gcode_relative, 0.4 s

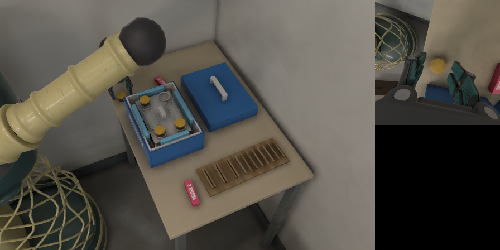R 560 88 51, 0 0 -100, 99 -11 0, 61. Base. Camera 278 -939 1161, 31 52 -79, 86 -51 0

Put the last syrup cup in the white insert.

G91 G1 X0.2 Y-0.3 Z-17.3
